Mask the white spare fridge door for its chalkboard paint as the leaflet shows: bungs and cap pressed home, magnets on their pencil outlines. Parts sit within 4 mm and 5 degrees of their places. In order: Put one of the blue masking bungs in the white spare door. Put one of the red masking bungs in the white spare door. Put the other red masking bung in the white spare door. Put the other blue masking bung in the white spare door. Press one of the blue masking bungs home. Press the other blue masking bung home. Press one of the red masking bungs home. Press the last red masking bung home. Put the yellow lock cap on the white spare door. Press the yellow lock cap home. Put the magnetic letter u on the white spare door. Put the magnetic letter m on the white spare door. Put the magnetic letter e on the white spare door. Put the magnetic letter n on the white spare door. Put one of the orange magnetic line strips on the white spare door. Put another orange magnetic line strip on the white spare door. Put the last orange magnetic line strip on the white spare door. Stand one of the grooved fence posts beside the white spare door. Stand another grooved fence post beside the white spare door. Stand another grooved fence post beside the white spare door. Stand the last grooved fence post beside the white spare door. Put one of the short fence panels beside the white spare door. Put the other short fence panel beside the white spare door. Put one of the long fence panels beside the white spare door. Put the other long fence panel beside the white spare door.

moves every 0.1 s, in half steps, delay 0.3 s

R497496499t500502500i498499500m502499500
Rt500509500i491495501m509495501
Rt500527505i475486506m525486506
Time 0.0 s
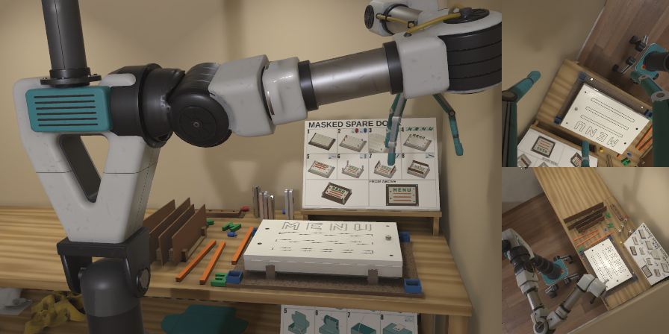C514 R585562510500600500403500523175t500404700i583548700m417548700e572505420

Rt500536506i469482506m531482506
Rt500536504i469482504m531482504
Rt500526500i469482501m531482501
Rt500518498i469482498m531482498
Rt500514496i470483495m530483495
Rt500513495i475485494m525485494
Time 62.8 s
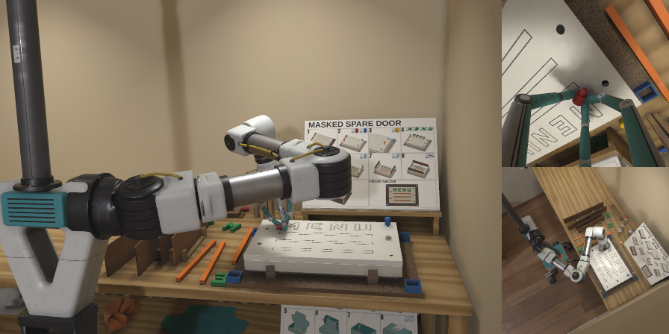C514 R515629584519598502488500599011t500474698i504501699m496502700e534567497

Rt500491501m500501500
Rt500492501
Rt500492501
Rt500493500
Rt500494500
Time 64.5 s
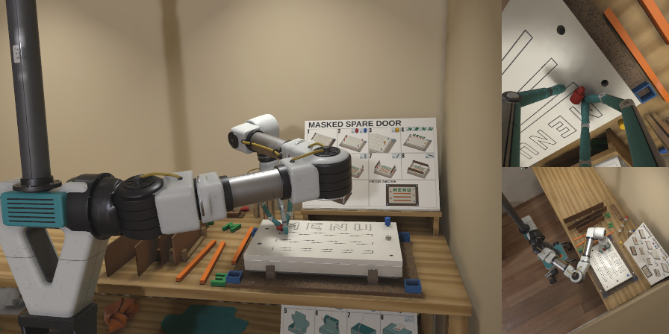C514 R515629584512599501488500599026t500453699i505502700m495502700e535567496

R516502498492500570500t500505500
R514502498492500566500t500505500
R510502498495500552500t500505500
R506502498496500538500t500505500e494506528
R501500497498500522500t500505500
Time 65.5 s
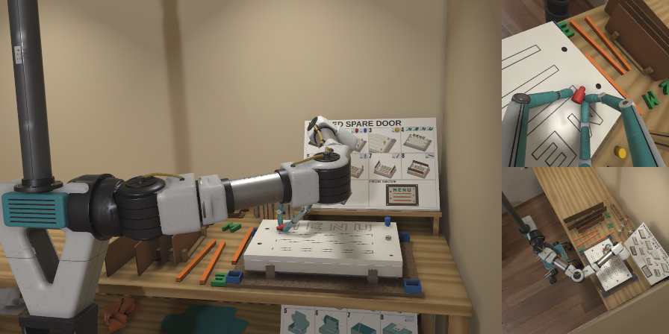C514 R516629584440580493488499599015t500469699i505501700m495502700e534570499

Rt500506498i488494495m512494495
R495494498499500498500t500510497i483491492m516491492
R493480499500500494500
R489464500500500485500m516492493
R481462501503500464500m516492493
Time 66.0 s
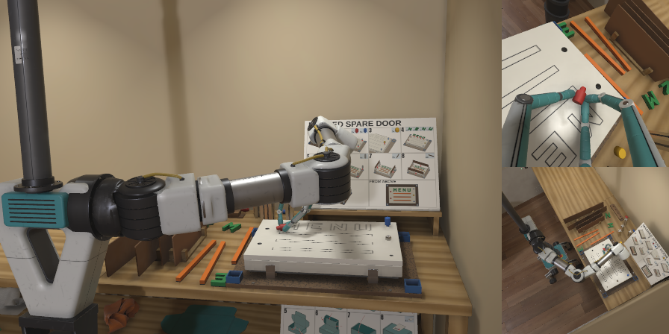C514 R516629584440580493488499599012t500472699i505502700m496502700e534570499

R471472503503502445500
R461480505503502429500
R455484507505504422500
R452486509506504420500
R452488509507504417500e488476539
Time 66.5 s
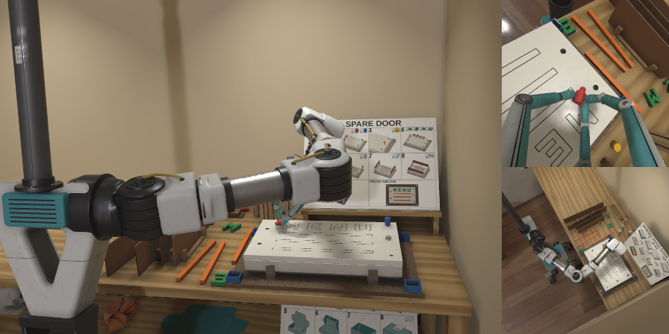C514 R515625584455589494488501599011t500473699i504501700m496501700e535568497

R454492508507504417500
R454494508507502417500
R454496508507502417500e464466591
R454498508510502418500e449440603
R458498509509502421500
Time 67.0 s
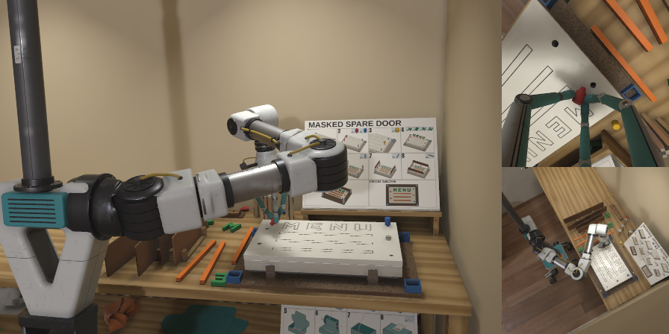C514 R510623586514599498492503600011t500473699i504501700m496501700e533563503

R464502506509502427500e417416608
R474512504507502443500e421436593
R483518501506502461500e439454566
R492518497e469488534
hold
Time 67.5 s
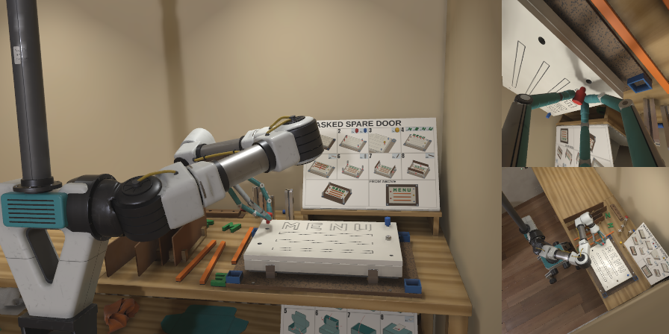C514 R504622589568573503495501600011t500473699i504501700m496501700e521552526

hold
R499498498500500500500
hold
R497498499
R496504500503504501500e502498499
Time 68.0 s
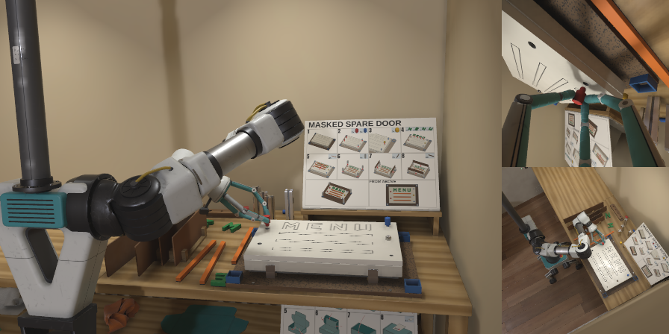C514 R503624589580560503496500600011t500473699i504501700m496501700e512546535

R496510500504506505500e494494502
R496512500e493490503
R497512499e493492503
R497508499e496494502
hold
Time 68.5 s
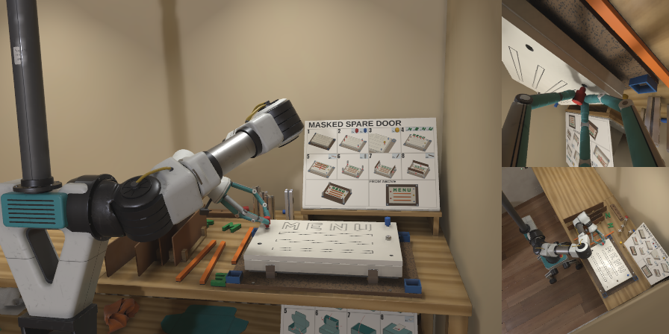C514 R503626589579561503498498600011t500473699i504501700m496501700e512545535

R497500499
hold
hold
R499512498t500516496i477488489m523488489
R502520499t500520494i472485485m529485485
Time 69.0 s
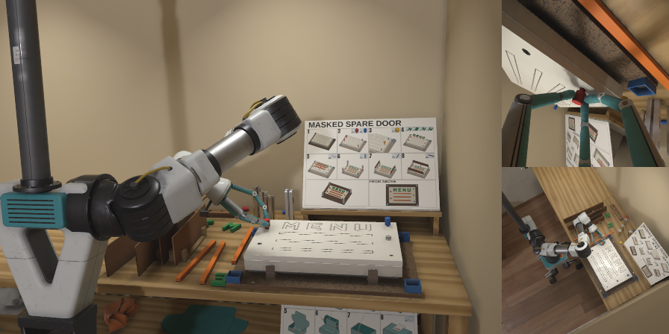C514 R503627589579562502499498600011t500473699i504501700m496501700e511543536

R502520499t500521494i472485485
Rm530485484
R499504498
R499498498
R499496498
Ri473485485
